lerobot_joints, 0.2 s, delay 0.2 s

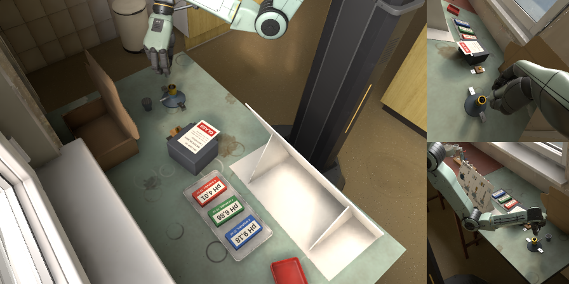R joints 42 16 95 38 -104 -73, 510 -224 151, 0 1 -100, 73 68 0, 21, tips 20 36 148, 32 76 150, 8 76 150, -14 52 67. Torso joints 732. Camera 782 594 855, -29 -52 -80, -87 49 0
{"j1.pos": 42.4, "j2.pos": 15.7, "j3.pos": 95.0, "j4.pos": 38.5, "j5.pos": -103.9, "j6.pos": -73.5, "grip.pos": 18, "thumb_x.pos": 19.9, "thumb_y.pos": 35.7, "thumb_z.pos": 148.4, "index_x.pos": 32.1, "index_y.pos": 75.6, "index_z.pos": 149.8, "middle_x.pos": 7.7, "middle_y.pos": 75.8, "middle_z.pos": 149.8, "ring_x.pos": -13.7, "ring_y.pos": 52.2, "ring_z.pos": 67.2, "t1.pos": 731.6}

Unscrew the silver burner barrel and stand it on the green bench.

{"j1.pos": 44.7, "j2.pos": 14.9, "j3.pos": 89.8, "j4.pos": 34.8, "j5.pos": -90.8, "j6.pos": -66.3, "grip.pos": 5, "thumb_x.pos": 21.6, "thumb_y.pos": 61.8, "thumb_z.pos": 139.3, "index_x.pos": 28.9, "index_y.pos": 62.2, "index_z.pos": 145.5, "middle_x.pos": 7.4, "middle_y.pos": 63.1, "middle_z.pos": 144.4, "ring_x.pos": -13.7, "ring_y.pos": 52.3, "ring_z.pos": 67.3, "t1.pos": 731.6}
